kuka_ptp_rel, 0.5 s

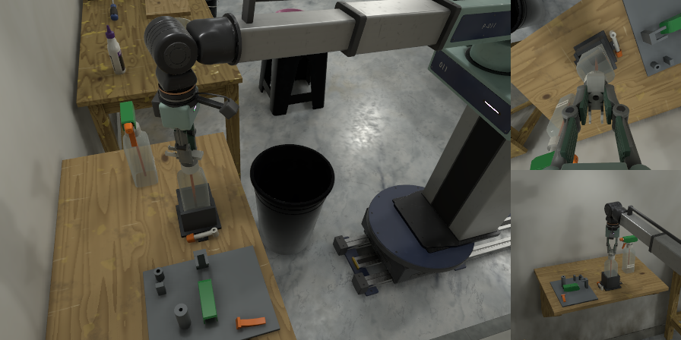R joints -10 97 219 216 0 -97 35, 926 151 1023, 0 0 -100, 43 90 0, 20. Torso joints 654. Camera 954 719 1543, -20 -67 -72, -96 28 1

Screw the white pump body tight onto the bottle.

PTP_REL {A1 0.00, A2 0.08, A3 0.0, A4 0.1, A5 0.00, A6 -0.01, A7 -44.62}
GRIP(0.4)
